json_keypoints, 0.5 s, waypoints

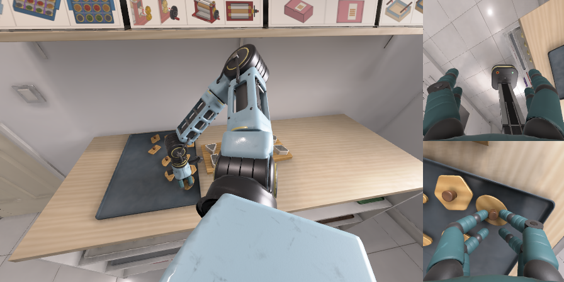R 307 -357 32, 0 0 -100, -72 69 0, 17, tips 18 -16 131, 19 17 131, -19 17 131, -19 -17 131. L 545 190 312, 0 0 -100, 0 -100 0, 112, tips 19 66 131, 19 -66 131, -19 -66 131, -19 66 131. Base. Head -70 42. Camera 82 -80 578, 25 -70 -67, -94 -34 0
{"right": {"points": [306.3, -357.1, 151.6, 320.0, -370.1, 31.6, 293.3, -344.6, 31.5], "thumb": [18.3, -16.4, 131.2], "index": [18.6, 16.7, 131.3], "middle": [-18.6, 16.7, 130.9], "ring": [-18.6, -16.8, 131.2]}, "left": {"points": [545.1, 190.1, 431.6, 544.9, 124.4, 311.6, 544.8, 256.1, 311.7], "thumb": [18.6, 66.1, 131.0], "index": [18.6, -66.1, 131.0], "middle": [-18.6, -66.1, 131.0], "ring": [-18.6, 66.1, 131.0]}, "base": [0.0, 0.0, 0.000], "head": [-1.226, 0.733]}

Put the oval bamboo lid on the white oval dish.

{"right": {"points": [306.4, -357.2, 151.5, 314.0, -364.3, 31.6, 299.5, -350.5, 31.5], "thumb": [18.4, -9.9, 129.5], "index": [18.6, 8.3, 128.8], "middle": [-18.6, 9.3, 128.9], "ring": [-18.6, -7.9, 129.2]}, "left": {"points": [545.1, 190.1, 431.6, 545.0, 124.4, 311.5, 544.9, 256.1, 311.7]}, "base": [0.1, 0.1, 0.000], "head": [-1.225, 0.733]}
